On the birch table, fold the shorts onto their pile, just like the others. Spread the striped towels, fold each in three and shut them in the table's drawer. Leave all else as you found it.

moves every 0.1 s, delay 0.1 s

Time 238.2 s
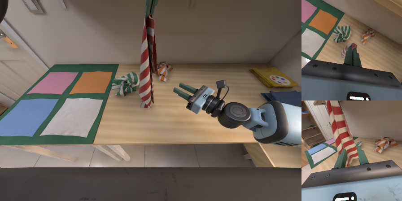C551 R531578333431509572572499570033e637557260 L500516347480579558595500532002e442498292 E500552

hold
R500500500
hold
hold
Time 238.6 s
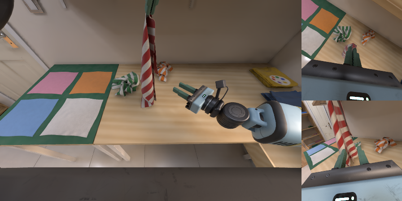C551 R531578333431509572572499569033e636557261 L500516348479579558594500535002e444498292 E500552

hold
hold
hold
hold
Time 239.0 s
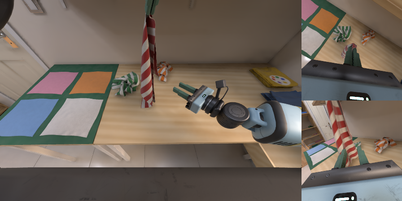C551 R531578333431509572572499569033e636557261 L500516348479579558594500535002e444498292 E500552

hold
hold
hold
hold
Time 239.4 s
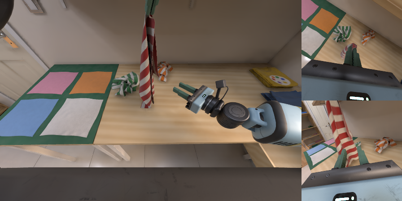C551 R531578333431509572572499569033e636557261 L500516348479579558594500535002e444499292 E500552

hold
hold
hold
hold
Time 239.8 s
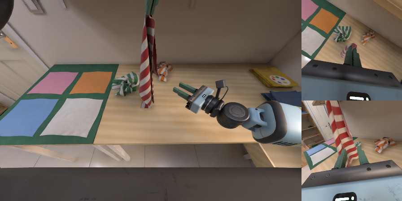C551 R531578333431509572572499569033e636557261 L500516348479579558594500535002e444499292 E500552

hold
hold
hold
hold
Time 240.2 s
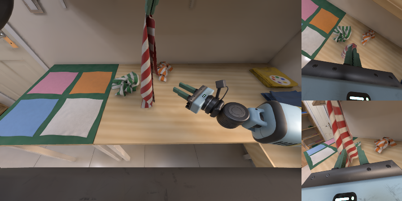C551 R531578333431509572572499569033e636557261 L500516348479579558594500535002e444498292 E500552

hold
hold
R496500505
R491500510
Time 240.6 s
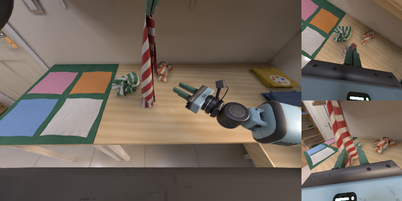C551 R531578333431509572572499569033e636557261 L500516348479579558594500535002e444498292 E500552

R486500514
R483499517500500500497
R482498519
R482499519
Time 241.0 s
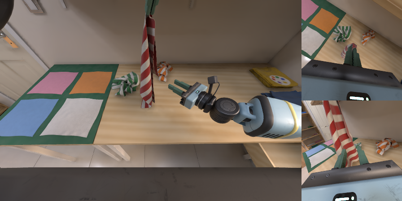C551 R525578339431509572572500569033e632558268 L500516348479579558594500535002e444498292 E500552

R483499519
R483499519
R482499519
R482499518e481493520
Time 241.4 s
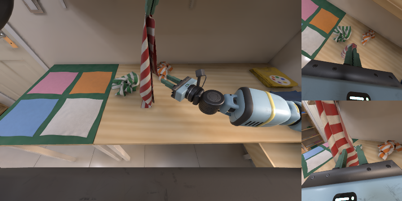C551 R517578348431509572572500569030e624558277 L500516348479579558594500535002e444498292 E500552

R483500518e481492519
R483499518
R486500515
R490499512
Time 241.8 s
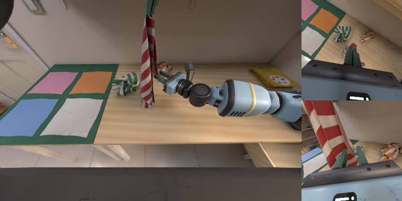C551 R510578356431509572572499569030e616556285 L500516348479579558594500535002e444498292 E500552

R495499506
hold
hold
hold
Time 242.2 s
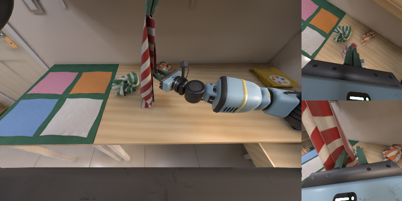C551 R507577359431509572572499569030e613556288 L500516348479579558594500535002e444498292 E500552

hold
hold
R500500500500500500491
hold
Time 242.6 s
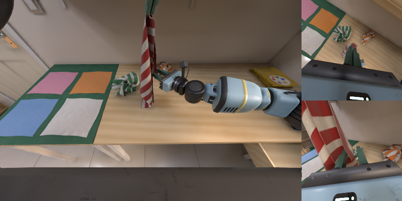C551 R507577359431509572572499569030e613556288 L500516348479579558594500535002e444498292 E500552

hold
hold
R500500500500500500493
hold
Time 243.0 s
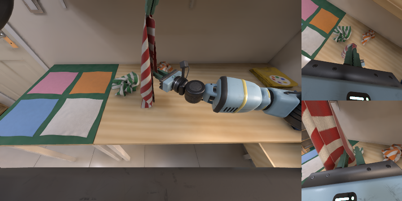C551 R507577359431509572572499569021e613556288 L500516348479579558594500535002e444498292 E500552

hold
hold
R500500500500500500495
hold
hold
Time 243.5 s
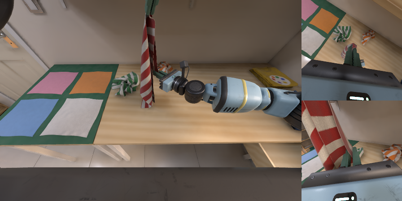C551 R507577359431509572572499569008e613556288 L500516348479579558594500535002e444498292 E500552

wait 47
R500500500500500500495
hold
hold
hold
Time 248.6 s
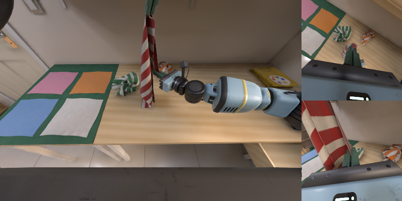C551 R507577359431509572572499569002e613556288 L500516348479579558594500535002e444498292 E500552

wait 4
R501499500500497500500 L498500500500502501500
R503497499500494500500 L496500499500506502500
R506496498500490500500e510499493 L495500499500509502500
R507494497500487500500e510502492 L494500498499511503500
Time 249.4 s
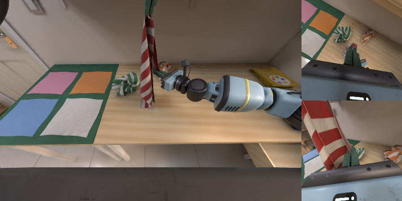C551 R508576359427509568568500573002e614556287 L499516348481578559596501529002e442499292 E500552

R508493497500486500500e510509490 L493500498499513503500
R509493496500486500500 L493500498499513503500
R509492496501486500500 L493501498499512503500e483500499
R509491496501486500500 L493501498500512503500
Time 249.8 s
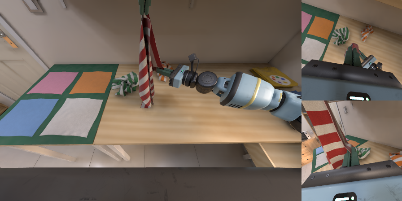C551 R511573357415509551551500586002e618559282 L496516347489578561599506511002e434499292 E500552

R510491496500487500500 L493500498500513503500
R509490496500487500500 L493500498499513503500
R510489495500488498500 L493500498500513503500
R511490495499489496500 L493501498500513503500
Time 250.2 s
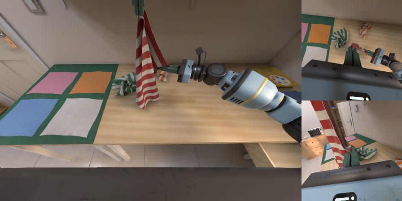C551 R516569355406510531531499595002e618566280 L492516346498578563599512489002e425501292 E500552

R512489496499491494500 L493500498501513503500
R512489495499493493500 L493500498501513503500
R513489495498494492500 L493500498501513503500
R514488495498493491500 L493500498501513503500
